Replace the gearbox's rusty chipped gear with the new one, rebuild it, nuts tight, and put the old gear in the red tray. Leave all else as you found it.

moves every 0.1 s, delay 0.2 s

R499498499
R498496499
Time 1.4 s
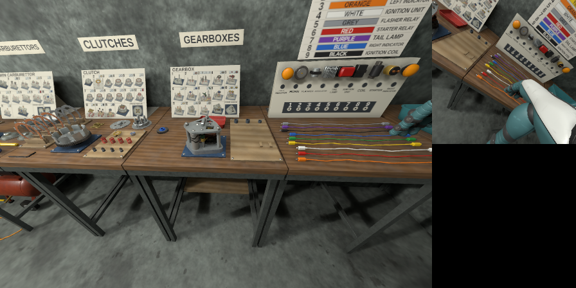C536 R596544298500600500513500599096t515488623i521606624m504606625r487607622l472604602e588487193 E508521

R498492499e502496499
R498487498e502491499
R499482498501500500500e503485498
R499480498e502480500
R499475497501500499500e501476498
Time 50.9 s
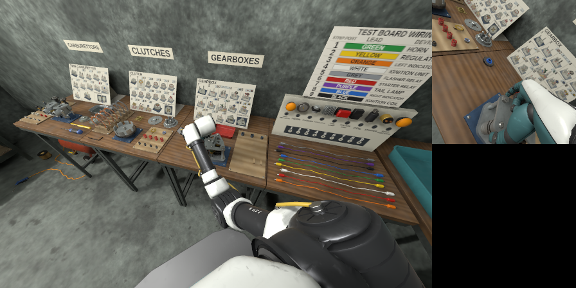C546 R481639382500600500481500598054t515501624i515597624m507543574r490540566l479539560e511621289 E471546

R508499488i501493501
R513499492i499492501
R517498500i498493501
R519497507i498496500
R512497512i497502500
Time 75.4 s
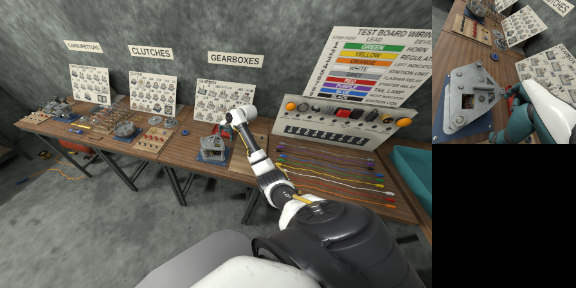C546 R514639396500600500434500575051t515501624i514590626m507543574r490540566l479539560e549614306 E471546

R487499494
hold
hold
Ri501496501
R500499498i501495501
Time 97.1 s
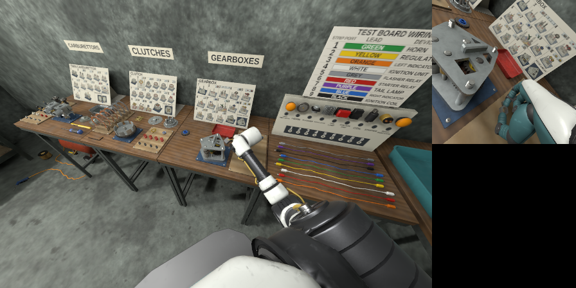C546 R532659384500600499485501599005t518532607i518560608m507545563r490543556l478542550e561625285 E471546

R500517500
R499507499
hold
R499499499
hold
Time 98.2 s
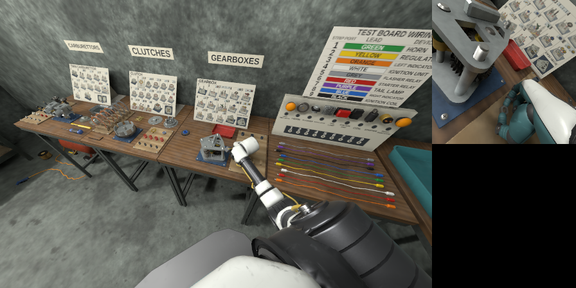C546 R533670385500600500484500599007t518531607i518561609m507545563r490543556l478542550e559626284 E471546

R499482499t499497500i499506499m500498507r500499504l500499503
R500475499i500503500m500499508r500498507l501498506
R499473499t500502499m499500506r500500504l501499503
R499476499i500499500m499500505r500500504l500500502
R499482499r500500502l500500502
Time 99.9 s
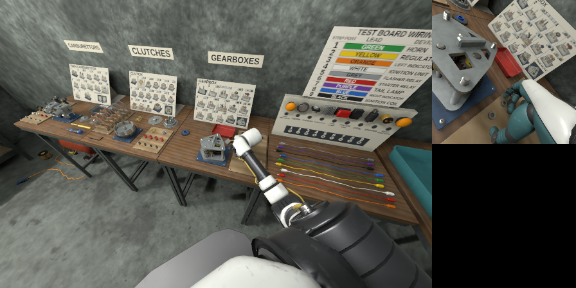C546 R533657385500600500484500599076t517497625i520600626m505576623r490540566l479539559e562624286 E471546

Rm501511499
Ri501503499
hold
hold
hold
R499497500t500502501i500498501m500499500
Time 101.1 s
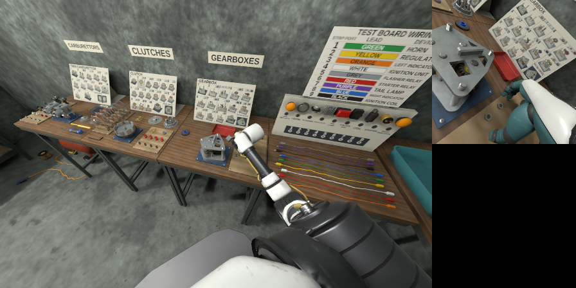C546 R533647385500600500478500598071t515505625i524590625m506593625r490540566l479540559e567620290 E471546

R488463500500485500500t500512500i500488500m500488500
R483477500500483500500t500509500i500488500m500488500
R479490501500482500500t500508500i500495500m500488500
R477496501500482500500t500502500i500495500m500495500
R476499501499482501500t500503500i500497500m500496500
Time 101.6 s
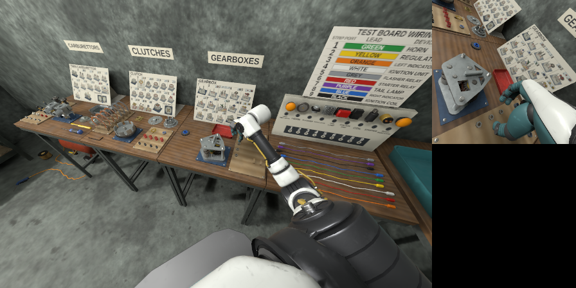C546 R526629386500600501451500587033t515523625i524570625m506572625r490540566l479540559e568614298 E471546

R476499501500482501500t500502499
R477499501500482500500t500509498i499495499m500496499r500500498l500500498
R477499501500482500500t500504499i500498499m500498499r501500500l500499500
R477499501500482500500t500508498i499496499m500496498r500500498l500500499
R477499501500483500500t500496501i500502501m500501501r500500501l500500501
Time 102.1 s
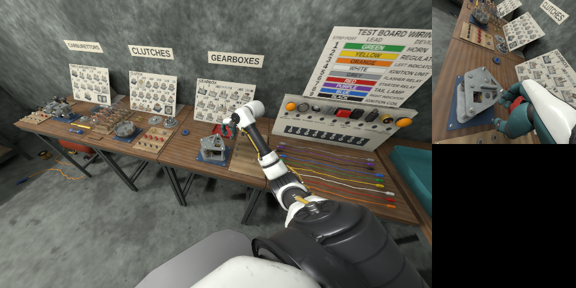C546 R515629387500600500428500569022t515529624i523566625m506567625r490540565l479540558e557613304 E471546

R477499501500483500500
R477499500500482500500
R477499500501482500500m500501500r500500501
R479501500501484500500
R484511500500488500500
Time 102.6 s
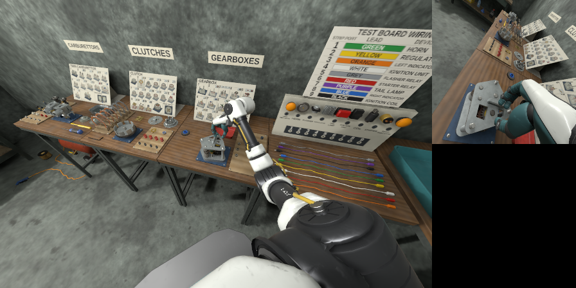C546 R503630388500600500408500540026t515526624i523567626m506567625r490540566l478539559e545611309 E471546

R489520499500492500500
R495521499500496500500
R498516499
R500508498
R500502498
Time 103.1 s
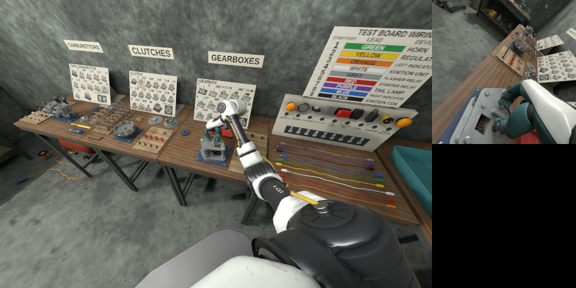C546 R498639388500600500404500528026t515526624i523567626m506567625r490540566l478539559e540611310 E471546

hold
hold
Rt500505500i500494500m500495500
hold
Rt500505500i500494500m500495500
Rt500504500i500494500m500495500
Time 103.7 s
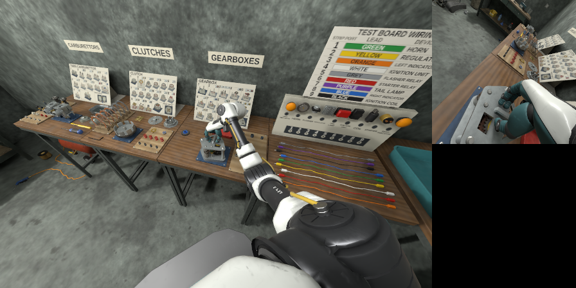C546 R498640388500600500404500528022t515528624i523564626m506565625r490540566l478539559e540611310 E471546

Rt500504500i500494500m500495500
Rt500504500i500494500m500495500
Rt500504500i500498499m500495500
Rt500507498i499494498m500496499
Rt502525490i497485494m499489494r500500498l501500498
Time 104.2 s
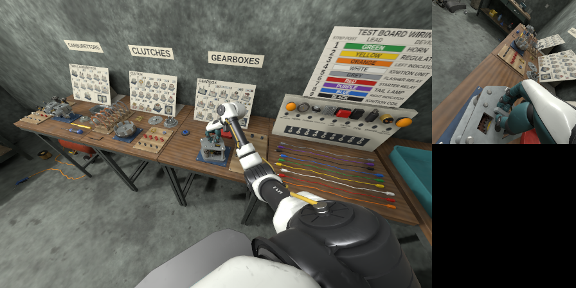C546 R498639388500600500404500528009t515533625i524558626m506558626r490540566l478539559e540611310 E471546

Rt505540478i495477489m498482488r500500497
R500495498t506543473i495475487m498479486l501500497
R500491498t506544473i494474487m497478487r500500497
R500487498r500500497l501500498
R500484498t506543474l500500498
R500483499m497478487r500500497l500500498
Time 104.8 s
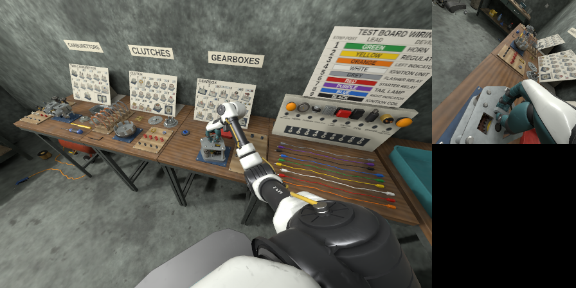C546 R498638388500600500404500528005t516536624i524557626m508557625r490540562l479539556e540611310 E471546

R500482499
R502482499500501500500r500501497l500501498
R507483499500505501500
R514487501500510501500
R521493503500514500500t507542474r500501498l500501498
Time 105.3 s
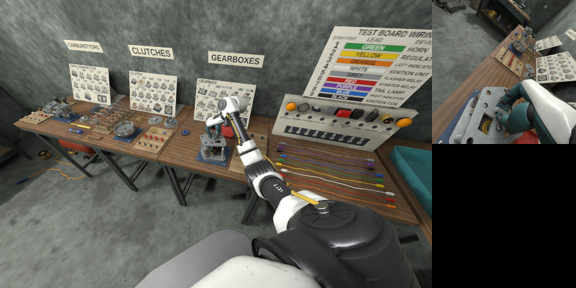C546 R499630388500600500405500531005t515537624i524557626m506557625r490541558l479540553e541609311 E471546

R525497504500517500500
R528498505500519500500
R530497505500520500500r499501499l500501499
R530497505500520500500
R529498504500520500500
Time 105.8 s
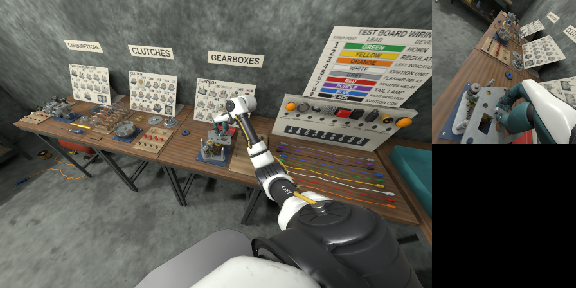C546 R512628391500600500418500558005t515537624i524557626m506557625r490542556l478541551e553610308 E471546

R529498504501520499500
R529498505501520499500
R529497505500519500500
R529498505500519500500
R530498505500520500500
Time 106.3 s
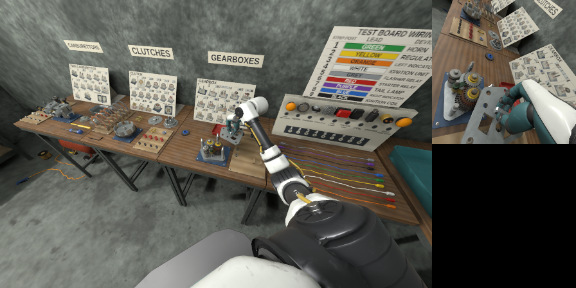C546 R528628394500600500444500583005t515537624i524557626m506557625r490542556l478542551e565610304 E471546

R530498504500520500500
R530497505500520499500
R529498504500520499500
R529500505500520500500
R529512504500518500500
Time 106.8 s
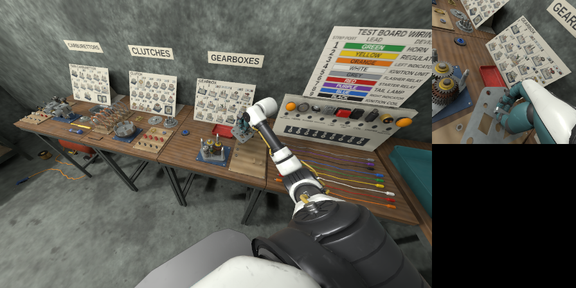C546 R543629398500600500477500597005t515537624i524557626m506557625r490542556l478542551e573608302 E471546

R527530504500514499500
R521544503501510499500
R516550502501506500500
R511548501500503500500
R508544500500502499500
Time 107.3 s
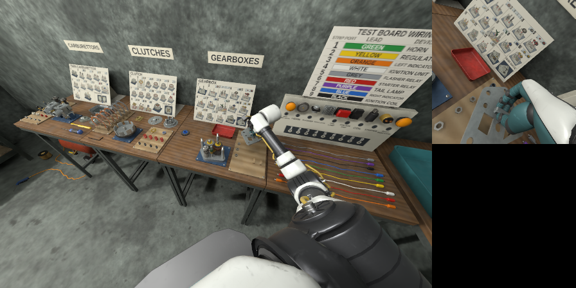C546 R556645400499600500500500600005t515537624i524557626m506557625r490542556l478542551e574611298 E471546

R504535499
R501526498
R499515499
hold
hold
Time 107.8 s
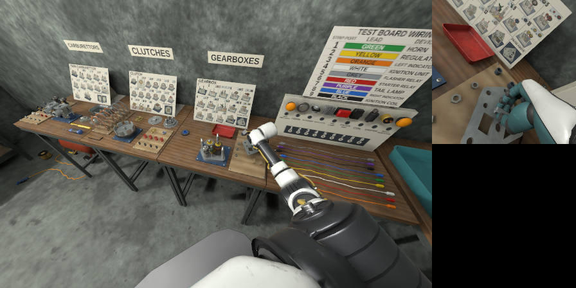C546 R559663400500600500502500600005t515537624i524556626m506557625r490542556l478542551e569615296 E471546

hold
Rt504524490i497486494m499488494
Rt500499500i500499500m500499500
Rt500498500i500502500m500502500
R499495498t500497500i500505500m500504500
